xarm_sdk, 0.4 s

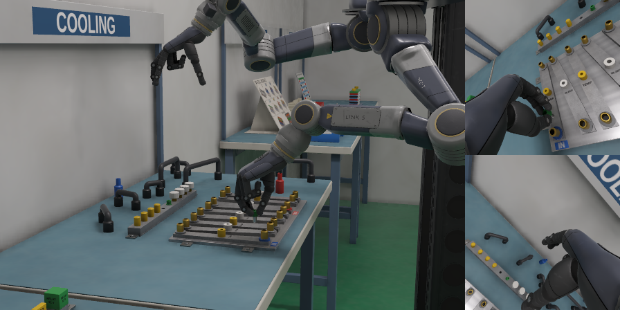R 576 18 349, 0 0 -100, 100 0 0, 96, tips 15 -12 123, 23 106 124, 6 106 125, -10 40 66, -21 39 60. L 382 250 81, 1 0 -100, -100 4 -1, 4, tips 15 -37 124, 24 -55 126, 7 -56 126, -10 -42 59, -21 -41 54. Base. Camera 379 1584 440, 4 -98 -18, -100 -4 0
right.set_servo_cartesian([576.4, 17.9, 348.6, -179.9, 0.1, 90.0])
right.set_gripper_position(850)
right.move_thumb(15.1, -12.3, 123.0)
right.move_index(23.2, 105.5, 124.3)
right.move_middle(6.1, 106.3, 125.3)
right.move_ring(-9.8, 40.5, 66.3)
right.move_little(-21.1, 39.0, 60.0)
left.set_servo_cartesian([382.1, 249.7, 80.5, -179.2, 0.1, -92.5])
left.set_gripper_position(33)
left.move_thumb(15.0, -36.8, 124.3)
left.move_index(24.1, -55.3, 125.7)
left.move_middle(6.6, -55.6, 125.6)
left.move_ring(-9.7, -41.6, 59.1)
left.move_little(-21.2, -41.0, 53.6)
base.move(0.0, 0.0, 0.0)

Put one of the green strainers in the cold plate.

right.set_servo_cartesian([576.3, 18.2, 348.7, -179.9, 0.0, 90.0])
right.move_thumb(14.9, -12.0, 123.1)
right.move_index(23.1, 105.6, 124.3)
right.move_middle(5.9, 106.3, 125.3)
right.move_ring(-9.8, 40.5, 66.2)
right.move_little(-20.6, 38.9, 60.1)
left.set_servo_cartesian([359.0, 270.4, 74.9, -179.9, -0.2, -88.6])
left.set_gripper_position(5)
left.move_thumb(15.2, -42.3, 122.9)
left.move_index(23.1, -51.5, 124.5)
left.move_middle(6.3, -51.8, 123.7)
left.move_ring(-9.8, -41.6, 59.0)
left.move_little(-20.8, -41.1, 53.5)
base.move(-0.2, 0.1, 0.0)
